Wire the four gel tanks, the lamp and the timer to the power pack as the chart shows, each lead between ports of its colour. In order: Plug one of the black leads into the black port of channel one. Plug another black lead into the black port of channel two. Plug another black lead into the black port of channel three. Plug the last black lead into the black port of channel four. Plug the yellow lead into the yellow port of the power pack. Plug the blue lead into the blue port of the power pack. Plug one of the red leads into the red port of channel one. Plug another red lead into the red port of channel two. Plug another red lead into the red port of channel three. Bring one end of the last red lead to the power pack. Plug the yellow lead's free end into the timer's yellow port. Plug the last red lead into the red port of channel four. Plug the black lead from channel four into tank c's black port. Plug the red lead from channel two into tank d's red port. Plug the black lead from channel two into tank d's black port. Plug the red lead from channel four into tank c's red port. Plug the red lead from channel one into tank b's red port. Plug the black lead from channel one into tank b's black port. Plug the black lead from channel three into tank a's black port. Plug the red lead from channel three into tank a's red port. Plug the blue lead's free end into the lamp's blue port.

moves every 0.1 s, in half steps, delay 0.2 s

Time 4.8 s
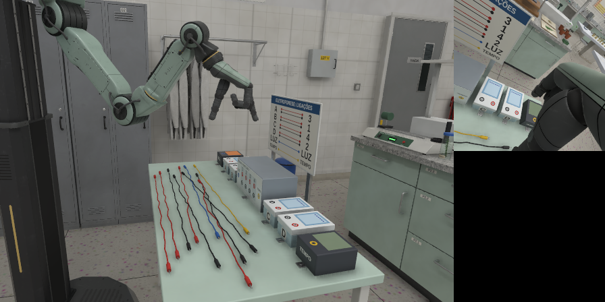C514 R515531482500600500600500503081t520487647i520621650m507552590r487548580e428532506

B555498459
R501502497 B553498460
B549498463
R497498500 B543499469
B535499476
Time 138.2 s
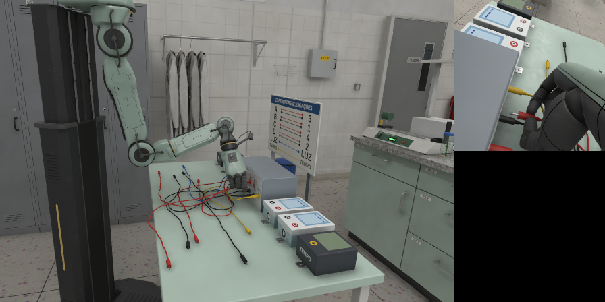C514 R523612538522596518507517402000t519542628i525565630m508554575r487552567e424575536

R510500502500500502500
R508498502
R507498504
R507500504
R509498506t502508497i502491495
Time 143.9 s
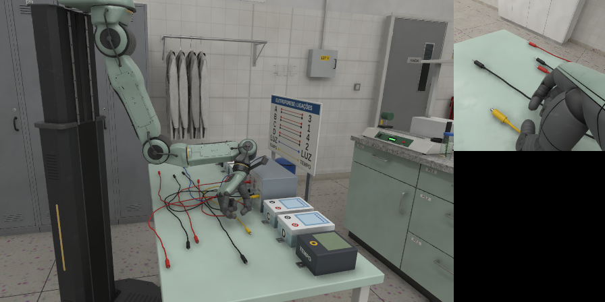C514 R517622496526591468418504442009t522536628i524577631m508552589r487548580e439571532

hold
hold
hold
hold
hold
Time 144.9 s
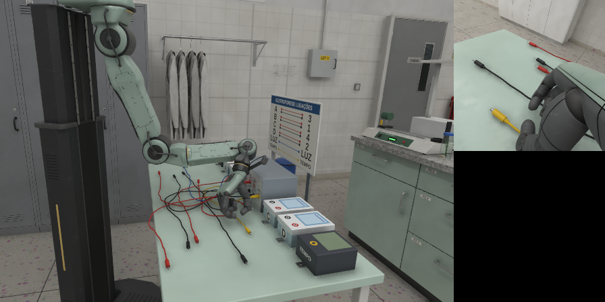C514 R517622496527591468419504442009t522536628i524577631m508552589r487548580e439571532

hold
hold
R511508488501502502500
R523516479503502505500
R529520472503504507500
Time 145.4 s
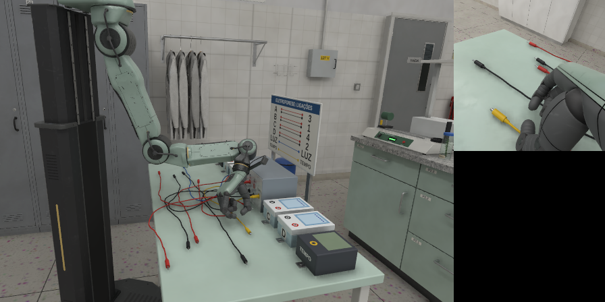C514 R518622495526591469418503443009t522536628i524577631m508552589r487548580e441571532

R528522468503504507500
R521522472503504505500
R513520478
R507518487
R503516495500500500500
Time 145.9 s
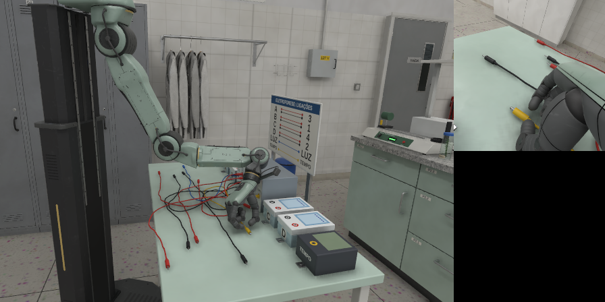C514 R524629487520593470416500445009t522536628i524577631m508552589r487548580e451566529

R500510498
hold
hold
Rt500503501i500496500
Rt500504501i500495500
Ri500495500
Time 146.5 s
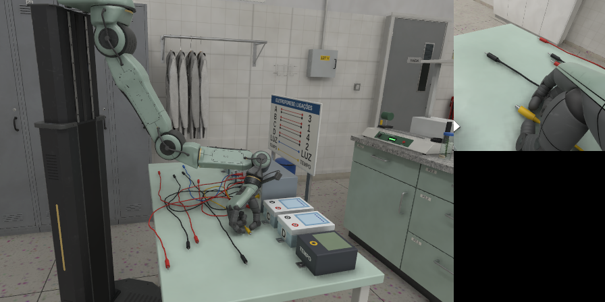C514 R525630487520593470416500446008t522537628i524576631m508552589r487548580e452566528

Rt500502500i501495500
Ri501495500
Rt500502500i501495500
Rt500499500i500499499
Rt500501499i500498498m500500498r500501498
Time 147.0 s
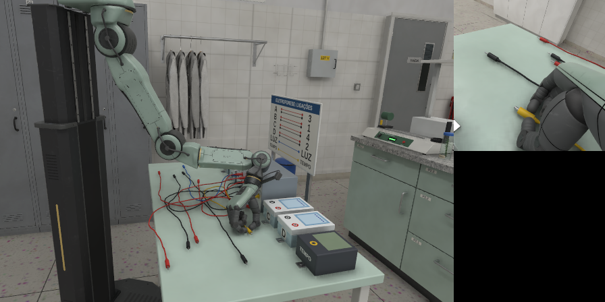C514 R525630487520593470416500446001t523541629i525568631m508552589r487548580e452566528

Rt500502499m500500496r500500496
Rt500504499i500496499
Rm500500496r500500496
Rm500500496r500500497
Rm500500496r500500497
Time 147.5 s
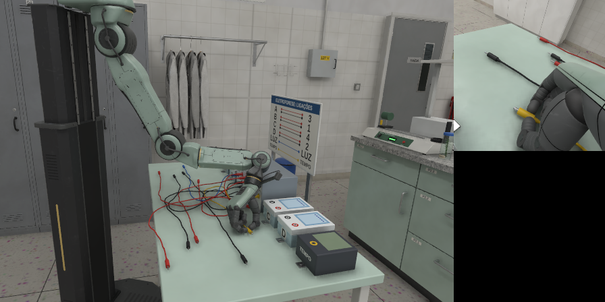C514 R525631487520593470416500446000t523541628i525567630m508552586r487548576e452566528

R500492500t500507497i501494496m500500496r500501497
R500474500t501513495i502489494
R505450497500496502500t501511495m500501497r500501497
R511432490497490503500t501506498i501494497m500501497r500501497
R518418484495480505500t502508497i502492496m500501497
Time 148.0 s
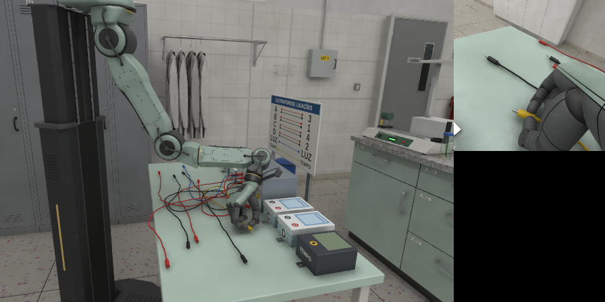C514 R525625486520593470417500444000t522543628i525567630m508553579r487550571e452566528

R526408475494468509500t502509496i502490495r500501498
R532408470491460512500t502511495i502489494r500502498
R532418466489456514500t503513494i502488493
R531432466488452516500t503514493i503486492
R528444468486452515500t503515492
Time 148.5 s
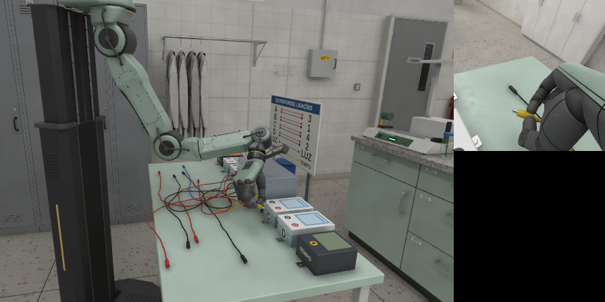C514 R532601480520594471439489422000t522543628i525566630m508554576r487552567e451566528

R526456467486452515500t503516492i503485491
R524466469488452516500m500501499
R524474469486452517500
R523480471486452517500
R523484472486454515500
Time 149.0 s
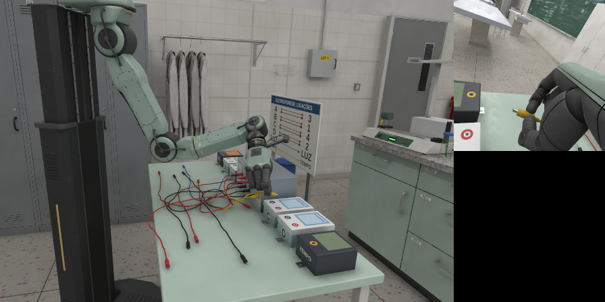C514 R539590471518594470483473405000t522543628i526566631m508554576r487552567e447568526

R521486472486454515500
R521490472484452517500
R521492472484452515500
R520496476484454515500
R520496476482454514500
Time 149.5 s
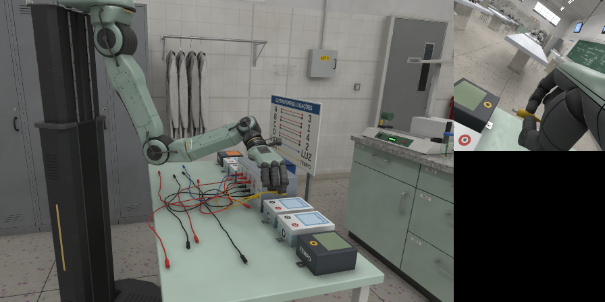C514 R545586463516592465531462413000t522543628i526566631m508555576r487552567e441570524

R520498476480454514500
R520500478480454514500
R519502480480454514500
R519502480478454513500
R517504479477456511500
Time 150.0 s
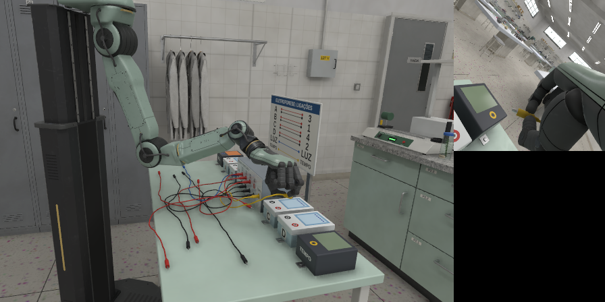C514 R551586456519588457569457442000t522543628i526566631m508555575r487552567e437572520

R517506481475458511500
R518506484475460511500
R518508486475462509500
R516510485476462507500
R515510487474466506500
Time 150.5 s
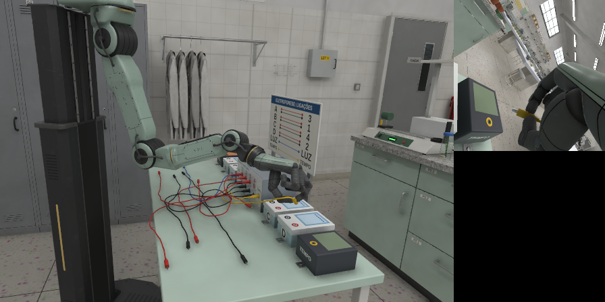C514 R556587451528579446589458484000t522543628i526566631m508555575r487552567e435572517

R515510487474468506500
R515512489474470506500
R517512490474470504500
R517512490472472504500
R514512491472474504500
